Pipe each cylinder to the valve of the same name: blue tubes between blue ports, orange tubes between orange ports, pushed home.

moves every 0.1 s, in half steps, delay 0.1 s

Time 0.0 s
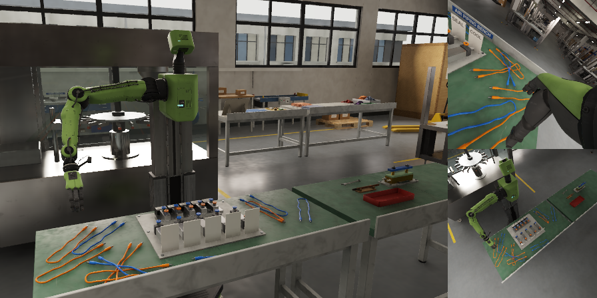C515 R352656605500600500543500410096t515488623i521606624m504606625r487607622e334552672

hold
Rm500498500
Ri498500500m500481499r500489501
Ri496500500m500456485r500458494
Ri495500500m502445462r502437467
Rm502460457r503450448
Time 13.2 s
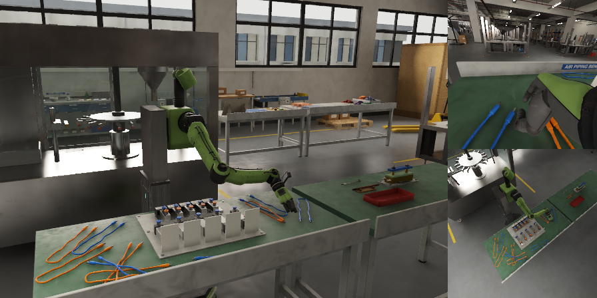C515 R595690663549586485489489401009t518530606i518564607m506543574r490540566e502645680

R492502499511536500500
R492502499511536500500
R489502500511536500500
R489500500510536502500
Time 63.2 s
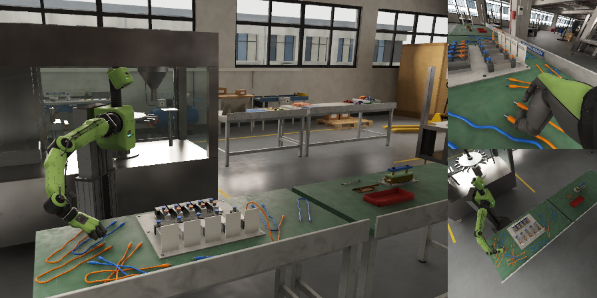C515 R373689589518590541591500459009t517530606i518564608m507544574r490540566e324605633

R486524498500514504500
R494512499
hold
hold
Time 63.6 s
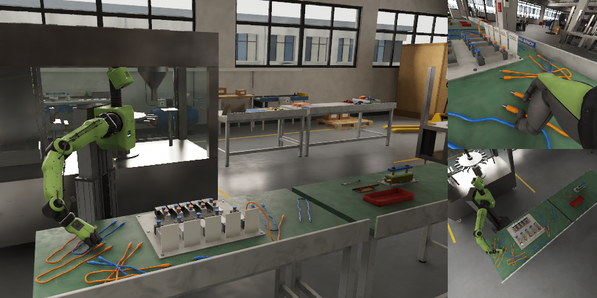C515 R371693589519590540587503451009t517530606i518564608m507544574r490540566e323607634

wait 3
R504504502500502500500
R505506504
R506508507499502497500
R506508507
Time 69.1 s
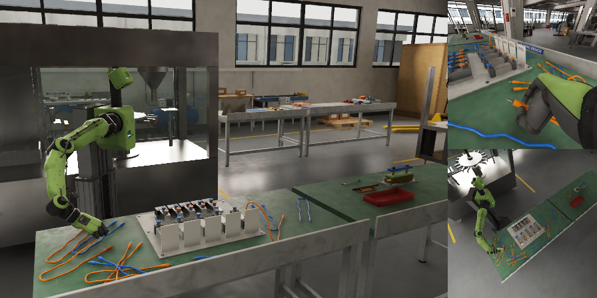C515 R379681595524581554592499461000t518536606i519555608m507545561r490543555e327604632

R528398515522482481500t502523484i505478483m500500501
R524398515520482480500t503526481i506476480r500500501
R521398516517480481500t504528479i507474478
R521398516516480483500t504529478i507473476
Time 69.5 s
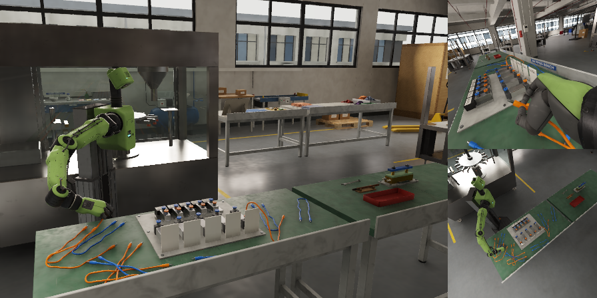C515 R385661597526569568596492472000t518536606i519555608m507545562r490543555e330602631

R519398515514482484500
R518396514511482485500
R514408513508484488500
R512430512504488491500
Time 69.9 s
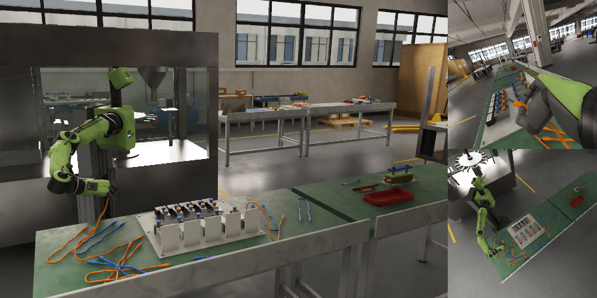C515 R389638600523559577597483485000t518536606i519556609m507545562r490543556e334596630

R509444509503490493500
R508448508503492493500
R508448508501492494500t504527479i507474477
R508446508499492493500t503523483i506477481m500500499r500501499
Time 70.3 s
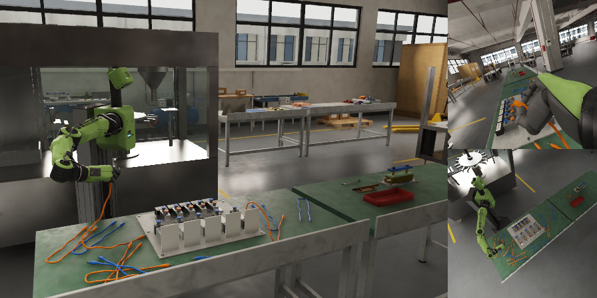C515 R391624602520556581597477493000t518536606i518556609m507545562r490543556e336592630

R510446507499494493500t502519487i505480485m500501498r500501498
R510446507500494496500t501516491i504484489
R508446506498494495500t500514492i503485490m499500500r499500500
R506446505498496495500m500499501r500500501
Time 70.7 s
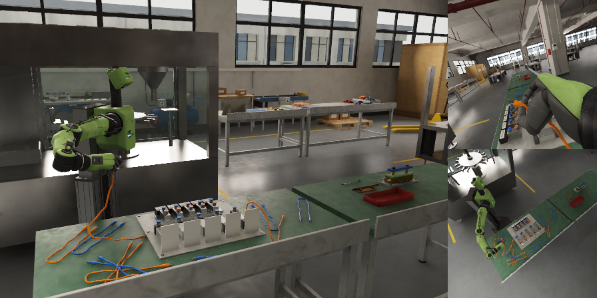C515 R393611604517556581596472499000t518536607i519555609m507546560r490544554e338586630

R506434507496494494500
R506412511495492491500
R504398515493492490500
R501392518492494492500
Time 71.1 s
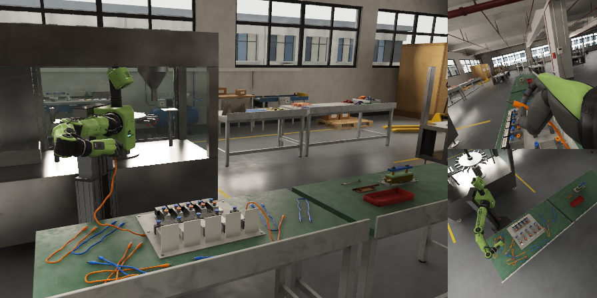C515 R394597605517557580595468503000t517535607i519555609m507545561r490544555e339581630

R498392519491498491500t502518489i503483488m500500501r500499501
R496392518491500491500t503521486i504480485
R494394517489504491500t503523484i504478483
R492394518489506491500t504526481i506476480
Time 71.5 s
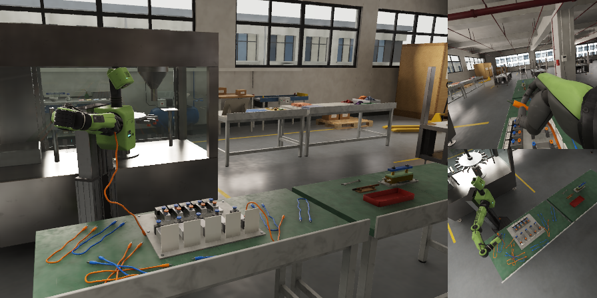C515 R394571609520563575592462508000t518536607i519555609m507545562r490543556e337567634

R490396522489508491500t504528478i506474477
R489396524490510489500t505529478i507473476
R488396523490514489500t504528478
R486398522490516489500
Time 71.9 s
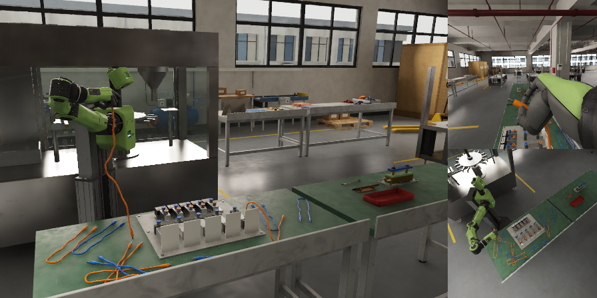C515 R392548613530567568589455505000t518537606i519556609m507545562r490543556e333556639

R486402522490516487500
R485408524492516488500
R483416523494516489500
R484424521494514489500
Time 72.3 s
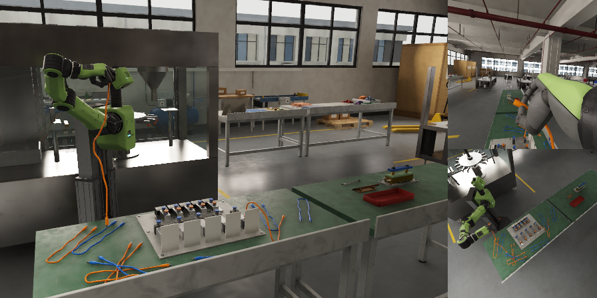C515 R389527618544569558585448498000t518537606i518556609m507545562r490543556e328547645

R486432518494514489500
R486440516496512489500
R489450515497510492500
R490458513497508492500
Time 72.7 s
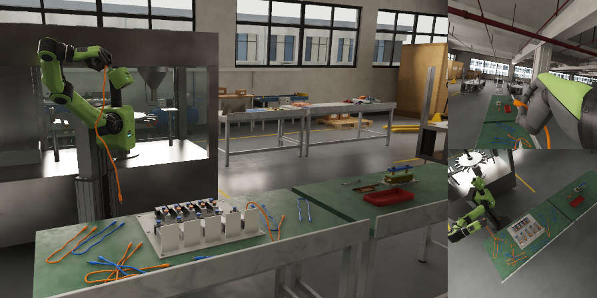C515 R387514621554567551581442492000t518537606i518556609m507545562r490543556e325543649

R493466510499508493500
R495476506500506496500
R496484505499504497500
R498490504499502497500
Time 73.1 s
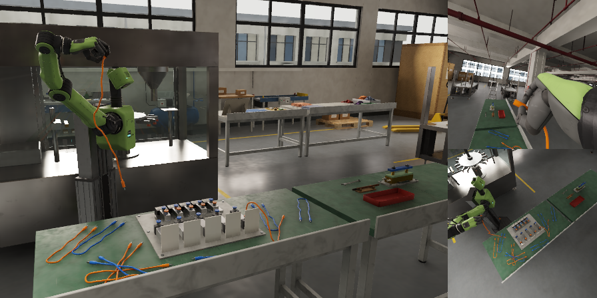C515 R385506623560565546577438487000t518537606i518556609m507545562r490543556e323540652

R499494502
hold
Rt503525482i506475479r500501499
Rt502521486i505478483m500501498r500501498
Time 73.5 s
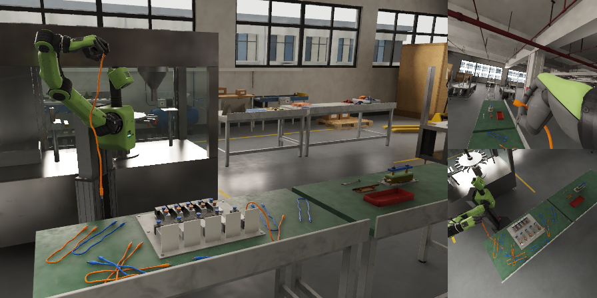C515 R385505623561565546577437487000t518537606i518556609m507545562r490543556e323539652

Rt501517489i504481486
Rt500514492i503485490m500500499
Rm500499501
hold
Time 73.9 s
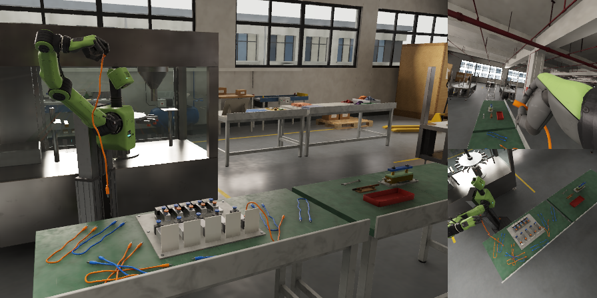C515 R385505623561565546577437487000t518536607i519555609m507546560r490544554e323539652

Rr500500501
hold
hold
hold
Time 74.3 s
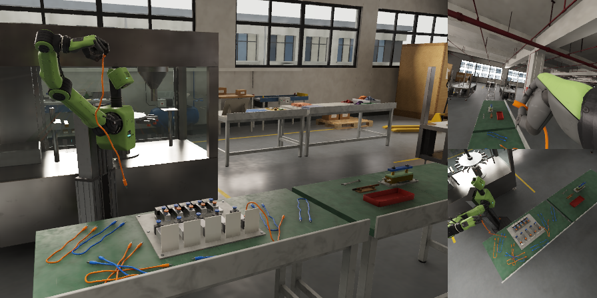C515 R385505623561565546577437487000t518536607i519555609m507545561r490544555e323539652

hold
hold
hold
hold
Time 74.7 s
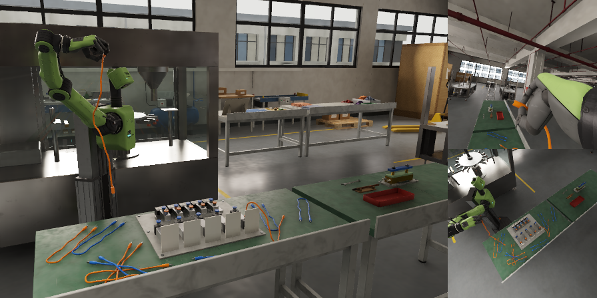C515 R385505623561565546577437487000t517536607i519555609m507545561r490544555e323540652

hold
hold
R502494501e500492500
R502480501e500480500
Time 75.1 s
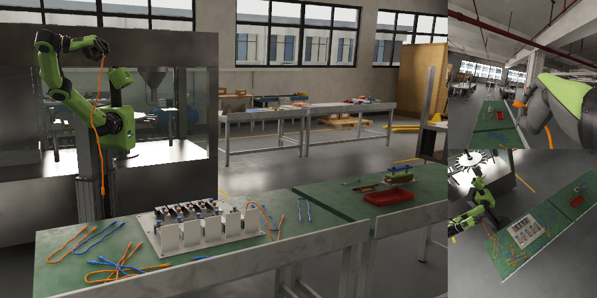C515 R385505623561565546577437487000t517536607i519555609m507545561r490544555e323540652

R499466502e500466500
R499458502e502458501
R499462502e502462501
R502476501e502476501
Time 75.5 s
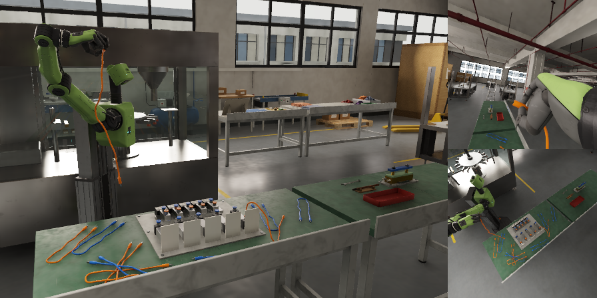C515 R385499623561565546577437487000t517536607i519555609m507545561r490544555e323533652

hold
hold
hold
hold
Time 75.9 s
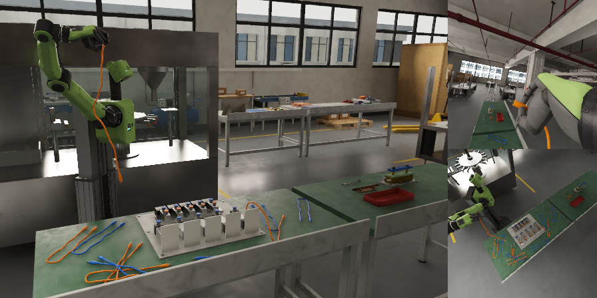C515 R385496623561565546577437487000t517536607i519555609m507545561r490544555e323530652

hold
hold
hold
Rt502515492m500500501
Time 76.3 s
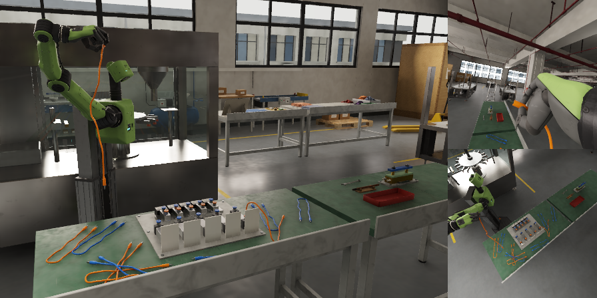C515 R385496623561565546577437487000t517536607i519555609m507545561r490544555e323530652

B502500500
R499500502 B511500502
B524500505
B537500508
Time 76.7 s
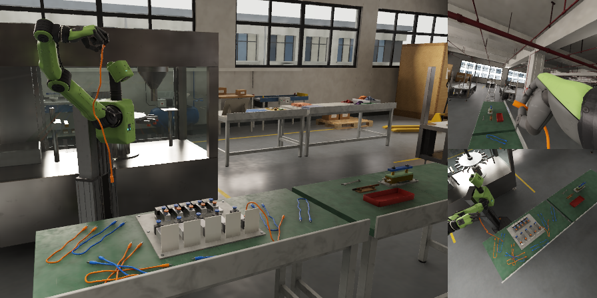C515 R386495623561564546576437487000t518535607i519555609m507545562r490544555e328530651

B547501511
B555501513
B560501512
B562501511
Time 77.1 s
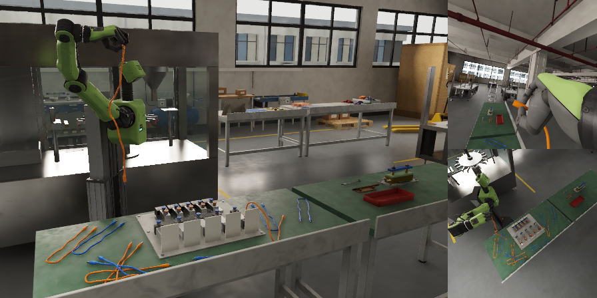C515 R414496619559565548577437490000t518535607i519555609m507545562r490544555e354530645

B560501511
B556501510
B549501509
B540500507
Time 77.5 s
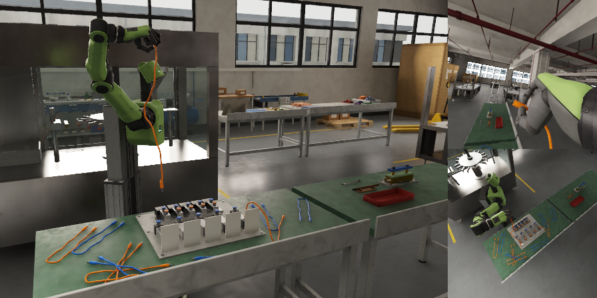C515 R441496616558565550577437492000t518535607i519555609m507545562r490544555e377530641

B529500504
B516500503
hold
hold
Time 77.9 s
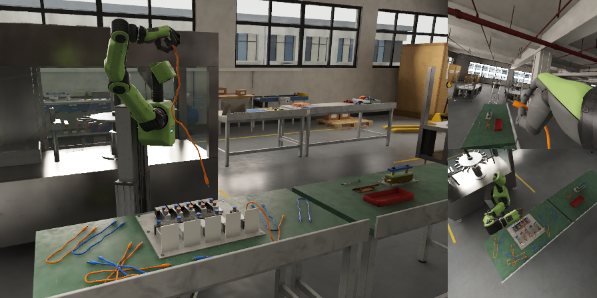C515 R457496615557565551578437494000t518535607i519555609m507545562r490544555e392530639

hold
hold
hold
hold
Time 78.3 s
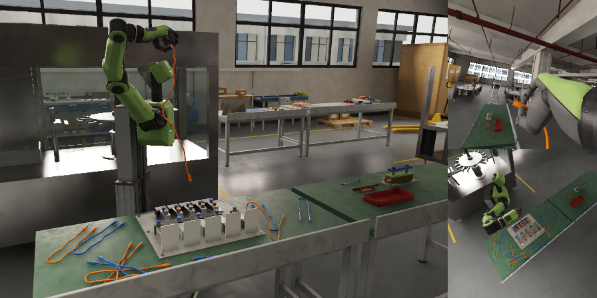C515 R455496615557565551577437494000t518535607i519555609m507545562r490544555e391530639

hold
hold
hold
R504502500
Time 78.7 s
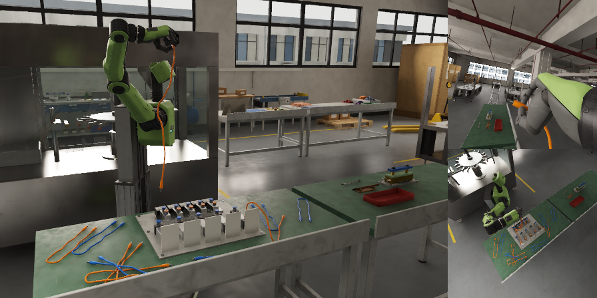C515 R456496615557565551577437494000t518535607i519555609m507545562r490544555e392530639

R523514497501498503500
R540526494503498503500
R547532493503498503500
R546532494503498503500
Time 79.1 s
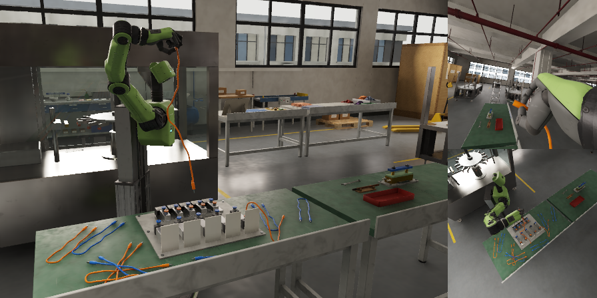C515 R460499615556565552578438494000t518535607i519555609m507545562r490544555e393531638

R544530495503498503500
R544528495503500503500
R544530495
R542530495501500503500
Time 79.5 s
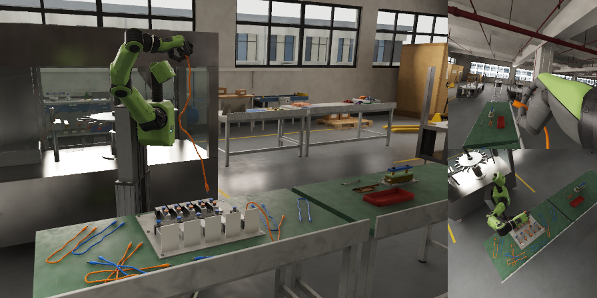C515 R470506613553565554580441493000t518535607i519555609m507545562r490544555e396534635

R543530493504502502500
R543530493
R543532493502502501500
R545536492503504499500
